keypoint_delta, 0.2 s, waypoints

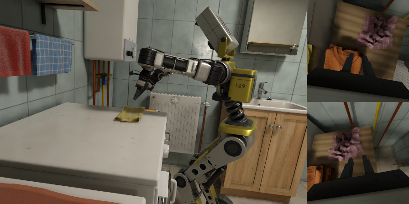R -86 255 1373, -64 77 -1, -2 0 100, 28. L -93 240 1181, -32 95 4, 12 0 99, 28. Base. Camera 1120, 2 22 98, 100 -8 0

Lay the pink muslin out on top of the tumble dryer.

R479532504492493499492493499 L468523507501501500502501499 B500500500
